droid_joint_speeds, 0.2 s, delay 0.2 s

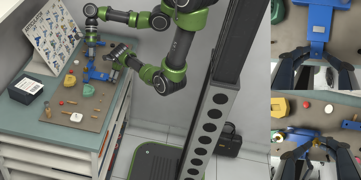R joints -1 13 79 39 -100 81, 528 -144 964, 0 -1 -100, 26 -97 1, 16, tips 0 -17 144, 12 15 145, -12 16 146. L joints -43 -1 83 28 -49 117, 394 -95 889, 21 1 -98, 1 -100 -1, 28, tips 0 24 145, 12 -21 146, -12 -21 147. Torso joints 831. Base. Camera 102 1089 1947, 10 -72 -68, -97 -21 8

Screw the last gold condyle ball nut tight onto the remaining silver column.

[-0.22, -0.29, 0.34, -0.93, 1.16, 2.15, 0.99, 0.000, 0.000, 0.000, 0.000, 0.000, 0.000, 0.000, 0.000, 0.000, 0.00, 0.00, 0.00, 0.00, 0.00, 0.00, 0.90, 0.000, 0.000, 0.000, 0.000, 0.000, 0.000, 0.000, 0.000, 0.000, 0.000, 0.000, 0.000, 0.00]
